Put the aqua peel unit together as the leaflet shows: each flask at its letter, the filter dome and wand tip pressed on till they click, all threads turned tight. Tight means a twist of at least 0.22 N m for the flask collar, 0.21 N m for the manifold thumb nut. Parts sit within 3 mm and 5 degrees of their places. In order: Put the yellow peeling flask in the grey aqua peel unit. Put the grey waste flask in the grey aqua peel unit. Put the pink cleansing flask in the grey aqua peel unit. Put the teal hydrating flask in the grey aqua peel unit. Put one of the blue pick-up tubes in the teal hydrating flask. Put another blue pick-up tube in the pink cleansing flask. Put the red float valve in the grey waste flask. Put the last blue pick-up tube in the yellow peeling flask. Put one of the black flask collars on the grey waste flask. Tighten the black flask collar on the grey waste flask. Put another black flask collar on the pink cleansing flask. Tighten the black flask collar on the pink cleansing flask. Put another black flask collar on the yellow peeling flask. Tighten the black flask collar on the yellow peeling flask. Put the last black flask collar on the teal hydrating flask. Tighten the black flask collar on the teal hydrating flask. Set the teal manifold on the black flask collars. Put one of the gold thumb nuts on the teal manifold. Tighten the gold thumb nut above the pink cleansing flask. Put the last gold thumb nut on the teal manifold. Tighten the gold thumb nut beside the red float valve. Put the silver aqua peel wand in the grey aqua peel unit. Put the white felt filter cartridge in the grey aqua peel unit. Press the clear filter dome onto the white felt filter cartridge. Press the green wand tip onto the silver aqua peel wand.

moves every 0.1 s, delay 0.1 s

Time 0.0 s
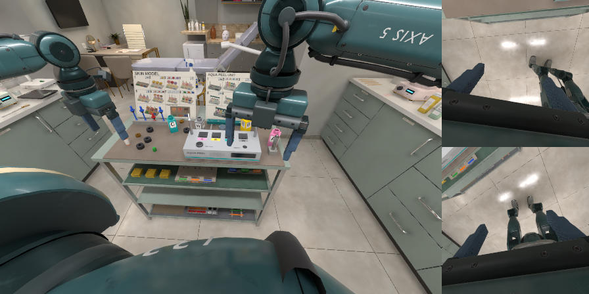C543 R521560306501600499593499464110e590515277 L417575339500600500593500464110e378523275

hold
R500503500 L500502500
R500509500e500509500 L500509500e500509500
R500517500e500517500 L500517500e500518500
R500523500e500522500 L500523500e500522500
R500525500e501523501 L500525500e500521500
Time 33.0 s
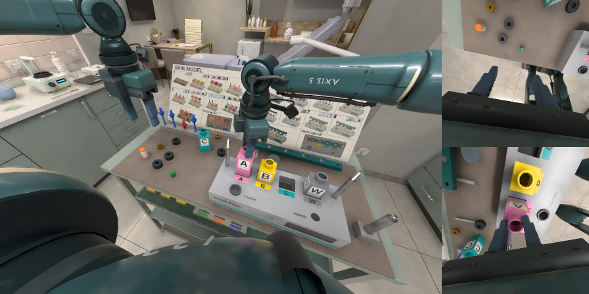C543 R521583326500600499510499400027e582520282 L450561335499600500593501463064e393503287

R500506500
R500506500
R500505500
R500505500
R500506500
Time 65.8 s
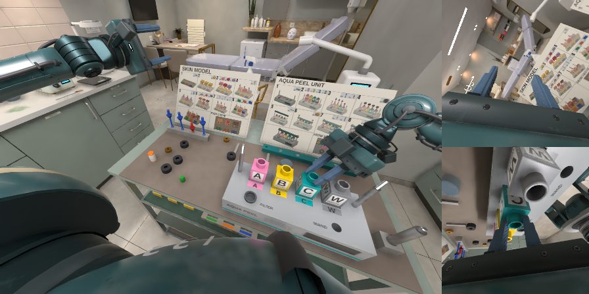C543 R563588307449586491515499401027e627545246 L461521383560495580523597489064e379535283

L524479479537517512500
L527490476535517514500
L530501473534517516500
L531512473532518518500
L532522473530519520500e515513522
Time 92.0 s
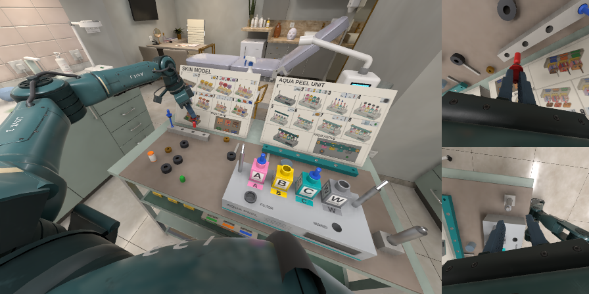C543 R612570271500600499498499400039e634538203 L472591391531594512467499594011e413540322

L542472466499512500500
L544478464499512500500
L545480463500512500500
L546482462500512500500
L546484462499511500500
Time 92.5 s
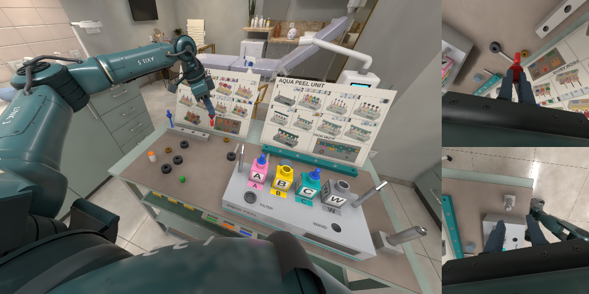C543 R612570271500600499498499400039e634538203 L494576373532595505487500599011e418533324

L546486463499511499500
L546488462500512499500
L546488462500512500500
L546488462500511500500e533489506
L546489462500511500500e535488504
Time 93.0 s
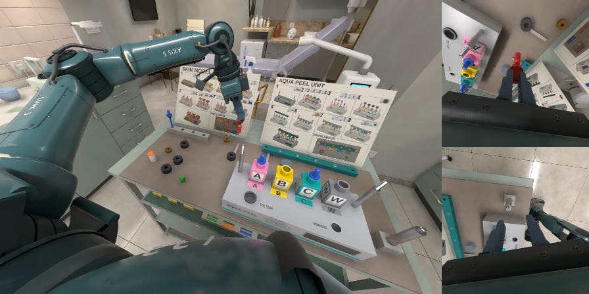C543 R612570271500600499498499400039e634538203 L521568350532595497511500599011e431529328

L546491462500512500500e538490503
L547491462499512499500e541493502
L546491462499511499500e541492499
L546492461500511500500
L546493461500511500500
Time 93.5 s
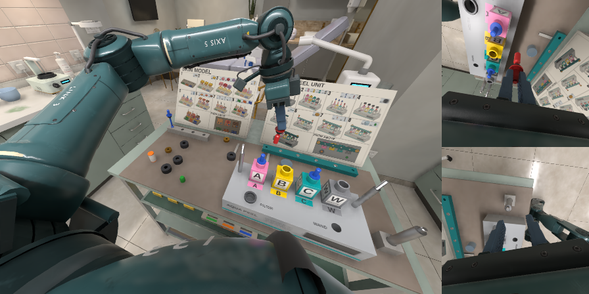C543 R612570271500600499498499400039e634538203 L546563330531595489532500595011e453524329

L547494461500511499500
L546496462500512499500
L546499462500512500500
L545505462500511500500
L542512465500510499500
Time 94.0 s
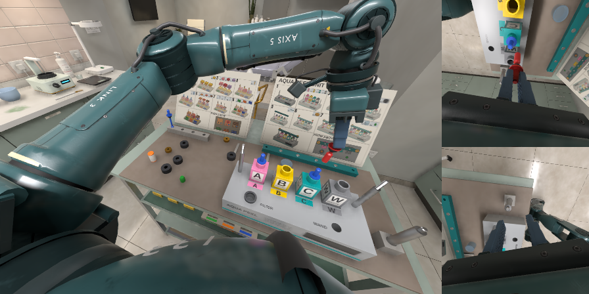C543 R612570271500600499498499400039e634538203 L571561309527595483552501585011e479522322

L527519478500507499500
L512523491500504500500
L503516499
hold
L499500500
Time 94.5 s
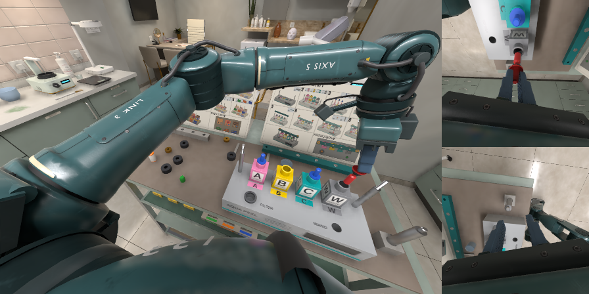C543 R612570271500600499498499400039e634538203 L581570300526595480560501580011e492526317

hold
L500500500
L500502500
L500504500
L499507500
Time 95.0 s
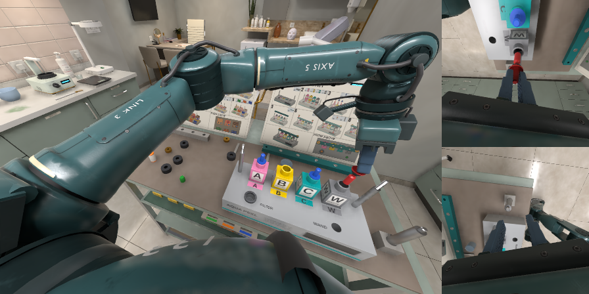C543 R612570271500600499498499400039e634538203 L581570300526595480560501580011e492526317

L500511500
L500515500
L500518500
L500519501
L500518501
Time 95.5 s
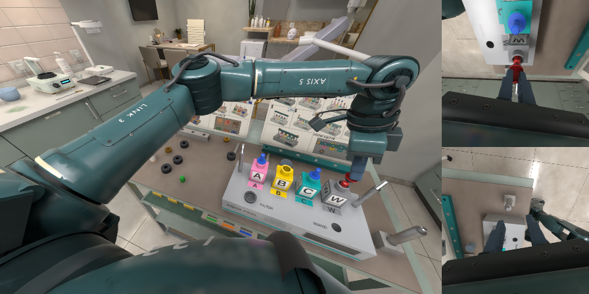C543 R612570271500600499498499400039e634538203 L581578300526595480560501580011e492530318

L500514500
L500510500
L500506500
L500504500
hold
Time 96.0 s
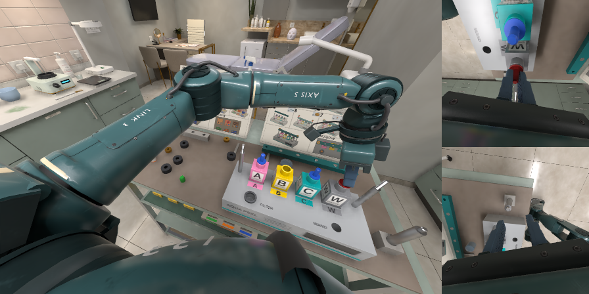C543 R612570271500600499498499400039e634538203 L581583300526595480560501580011e492533319

hold
hold
L500500500500500500512
hold
hold
hold
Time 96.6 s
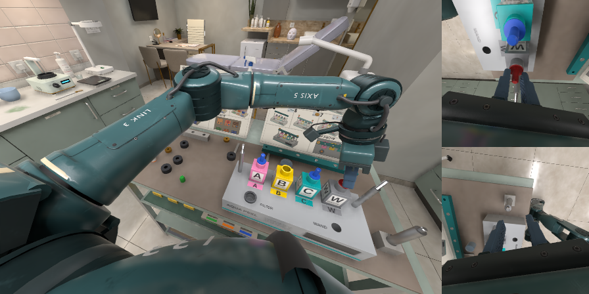C543 R612570271500600499498499400039e634538203 L581584300526595480560501580019e492534319

L499494501
L498482501500499500500
L489475509501495500509
L472476521501490501500
L458482531501486501500
